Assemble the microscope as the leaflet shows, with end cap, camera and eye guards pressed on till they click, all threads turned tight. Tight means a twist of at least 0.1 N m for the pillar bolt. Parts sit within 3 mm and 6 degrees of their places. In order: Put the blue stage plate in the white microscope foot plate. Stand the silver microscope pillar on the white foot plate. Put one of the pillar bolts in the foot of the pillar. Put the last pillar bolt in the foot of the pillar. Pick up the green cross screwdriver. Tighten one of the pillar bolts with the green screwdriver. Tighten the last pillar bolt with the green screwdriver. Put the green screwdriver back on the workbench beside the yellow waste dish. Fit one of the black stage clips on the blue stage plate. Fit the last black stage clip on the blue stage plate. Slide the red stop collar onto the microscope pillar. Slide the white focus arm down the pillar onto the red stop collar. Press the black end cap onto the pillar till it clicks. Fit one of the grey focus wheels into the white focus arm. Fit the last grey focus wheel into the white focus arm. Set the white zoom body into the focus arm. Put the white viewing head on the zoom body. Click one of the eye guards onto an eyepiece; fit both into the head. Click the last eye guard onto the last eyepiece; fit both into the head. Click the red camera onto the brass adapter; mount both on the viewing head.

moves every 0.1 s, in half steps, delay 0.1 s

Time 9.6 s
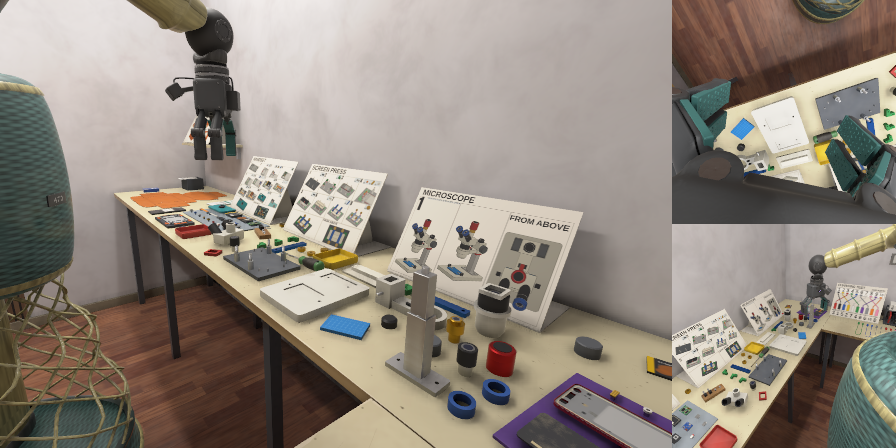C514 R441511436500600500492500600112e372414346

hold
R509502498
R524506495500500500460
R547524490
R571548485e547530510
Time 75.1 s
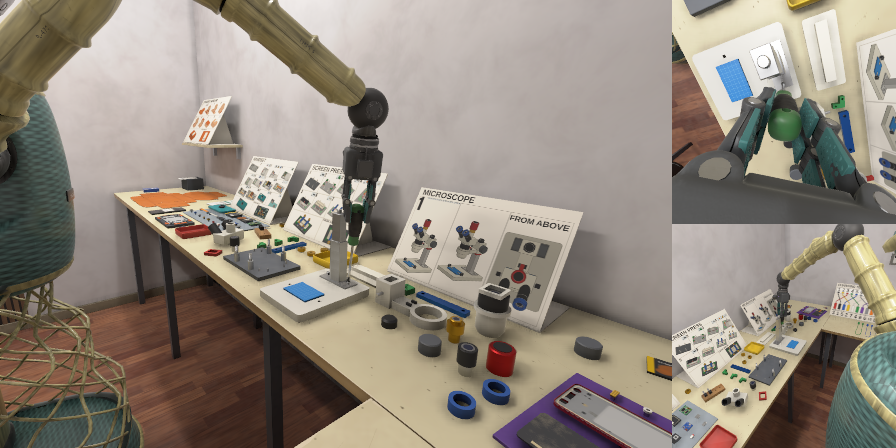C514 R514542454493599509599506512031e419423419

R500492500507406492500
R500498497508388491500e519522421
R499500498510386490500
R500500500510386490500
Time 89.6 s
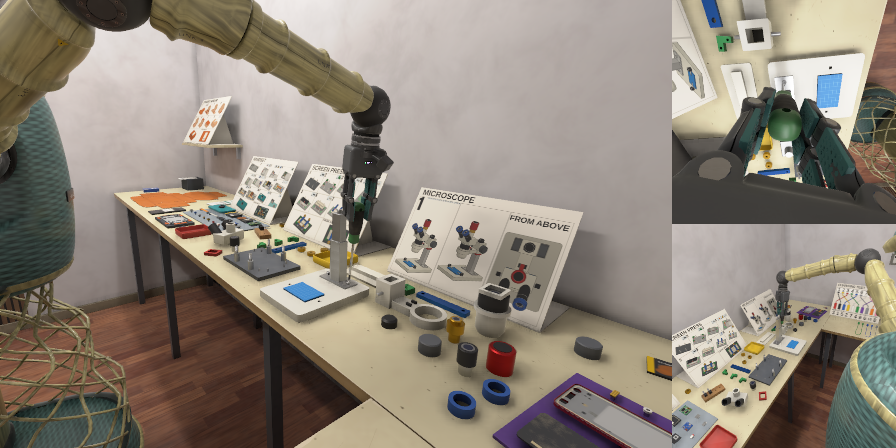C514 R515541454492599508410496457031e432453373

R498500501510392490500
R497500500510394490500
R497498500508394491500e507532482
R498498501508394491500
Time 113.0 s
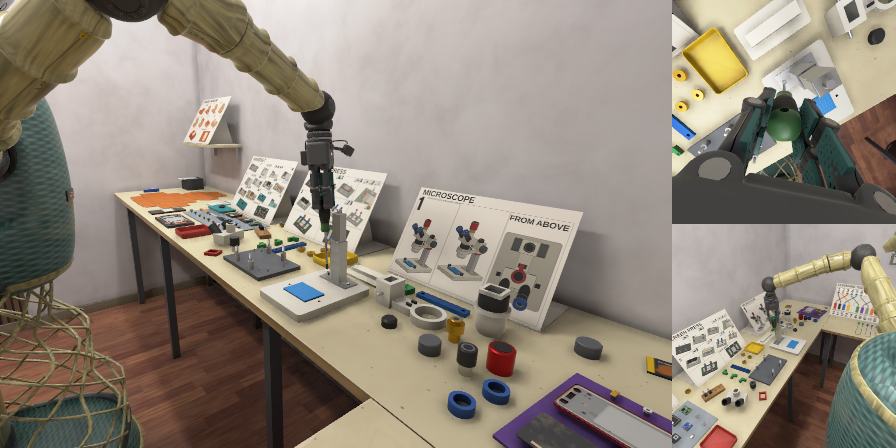C514 R494540476508599492486493401030e432448381

R503502500
R504506499500502500500
hold
R500502500
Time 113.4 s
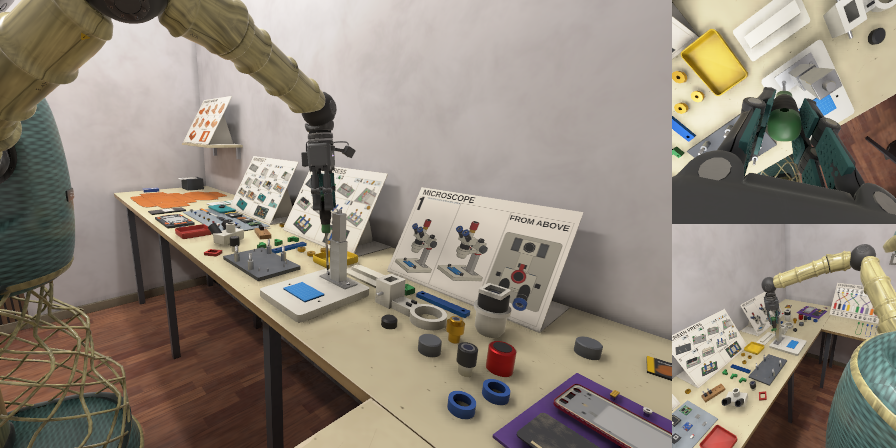C514 R495541476507599492485493401030e432448382

R498502501
R498506501
R500508500
R498508501500506500500
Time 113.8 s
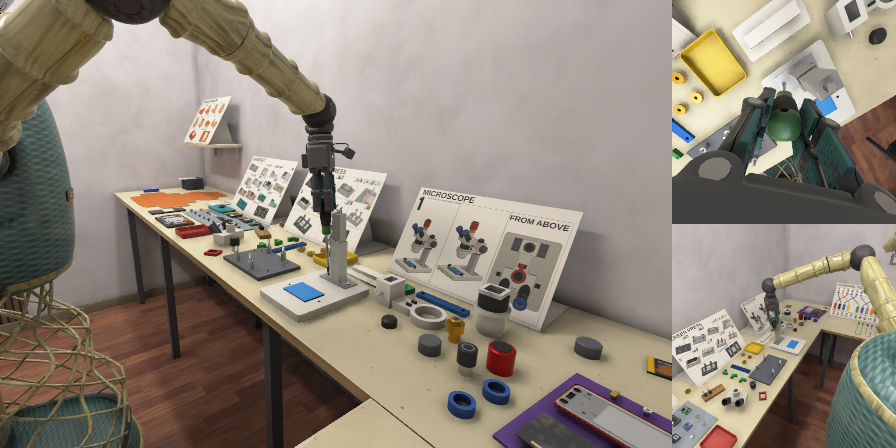C514 R495542476508599492485493401031e432448382

R498508501502544496500e487462532
R500508503505584494500
R500506503507604492500
R500506500507606492500
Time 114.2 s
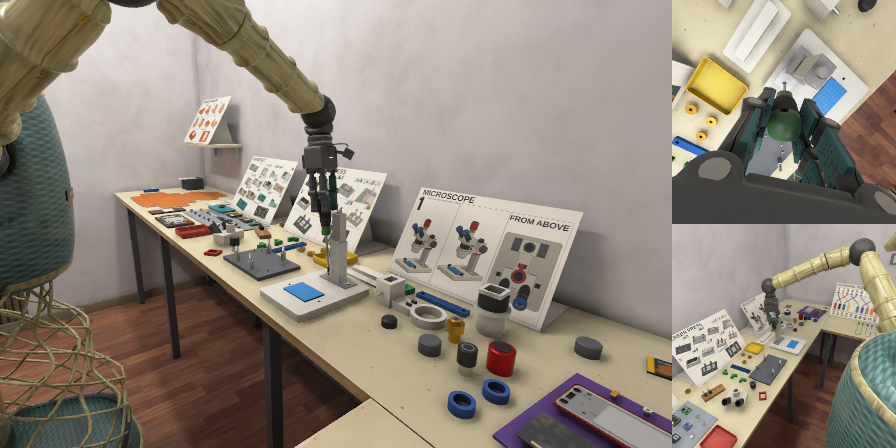C514 R495543477508599491446497416031e430442387

R500506497507608492500e484470529
R500506497507612492500
R499506498507612492500
R499506498507614492500e479464543
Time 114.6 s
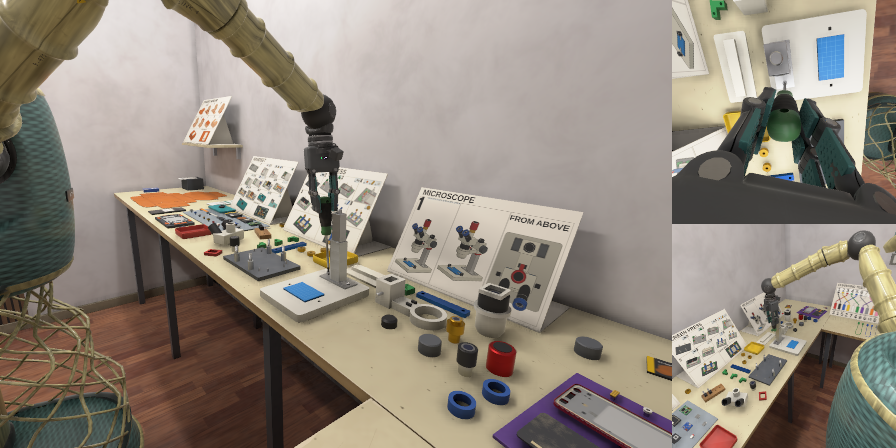C514 R495543476507599491402506481031e426435393

R497506500507612492500
R497506500510614493500
R497506500510618493500e475464553
R497506500510620493500
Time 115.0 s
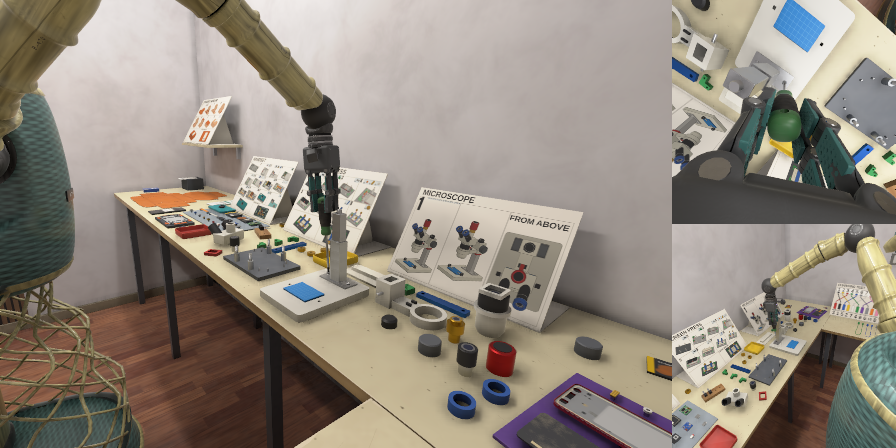C514 R495543476508599492422511561031e421426403

R497506500510618493500e472468563
R498506501507618492500
R498506501507618492500e467472577
R498506501507618492500
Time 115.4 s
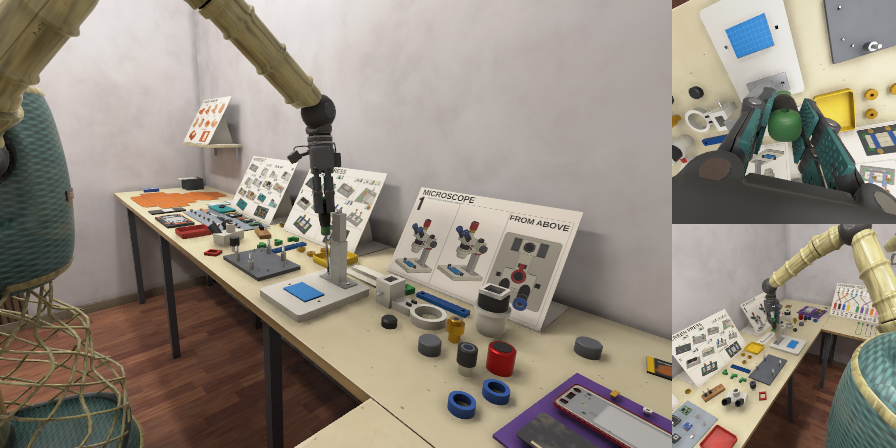C514 R494543476507599492499508600031e414418416

R498506501508618491500e465478583
R498506501506618491500
R498506501506618491500e465490593
R497506500507618492500
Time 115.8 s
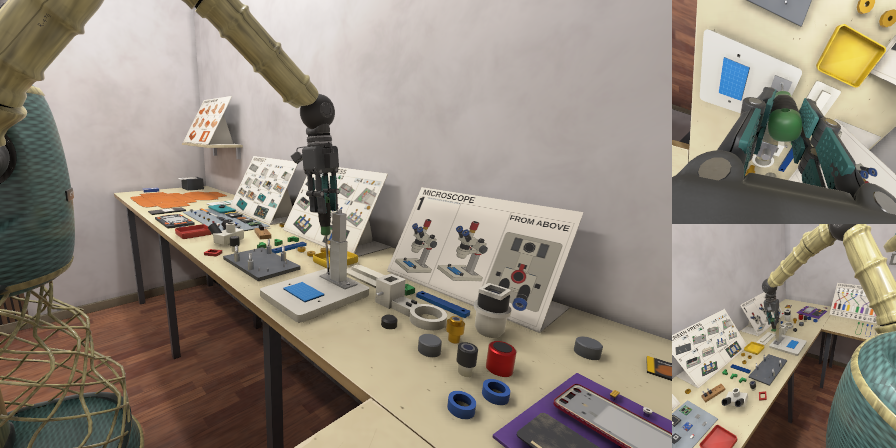C514 R494543477508599493576499565031e406413433

R499506498507620492500
R499506498508618494500
R497504502505592496500e477510569
R496500501
